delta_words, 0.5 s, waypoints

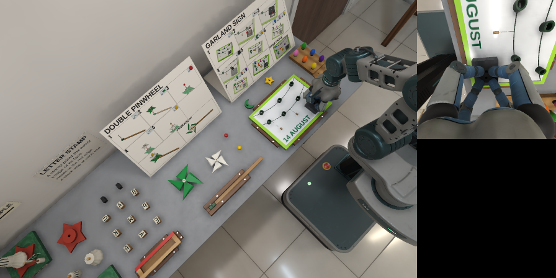R 342 985 490, 0 100 0, 10 0 100, 20, tips 0 -20 155, 19 0 155, 0 19 155, -20 0 156. Base. Camera 1040, -10 94 32, 99 11 0

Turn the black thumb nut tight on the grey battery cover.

R up 1 away 1 cw 59 close 15t500512494i478500488m500477488r523500487 B500500500
